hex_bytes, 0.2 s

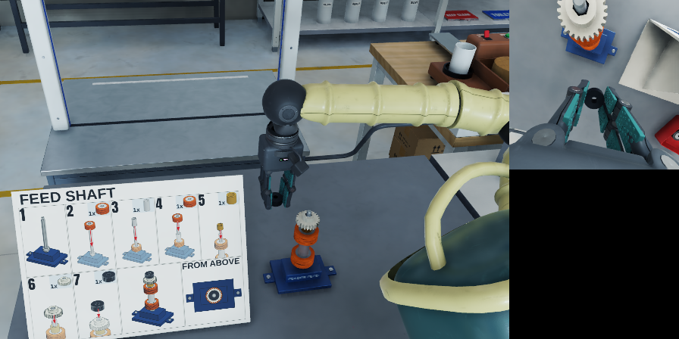R 75 688 805, -1 100 1, -98 -1 -22, 28. Base. Camera 850, 3 61 79, 100 -4 0

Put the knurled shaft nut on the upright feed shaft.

9137956B47FF8084C0D2E800800800
